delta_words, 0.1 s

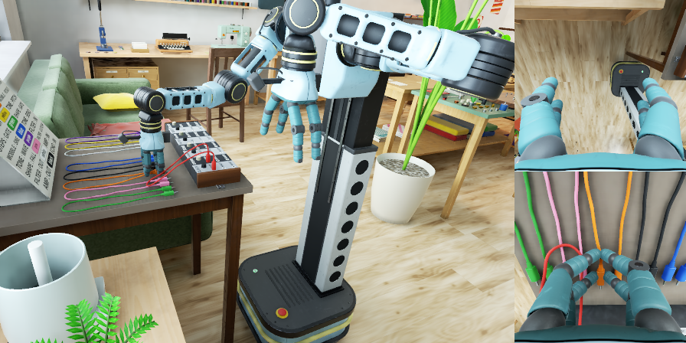R -283 499 928, -2 100 -1, -43 0 90, 0, tips 19 -6 132, 19 7 132, -19 11 131, -19 -10 131. L 78 235 597, 0 100 0, -43 0 90, 112, tips 19 66 131, 19 -66 131, -19 -66 131, -19 66 131. Base. Camera 525, 4 46 89, 100 -8 0

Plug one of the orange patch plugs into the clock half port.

R right 1 up 13 away 1t500523486i500467477m500468481r500531481 L right 2 up 1 away 1 B500500500
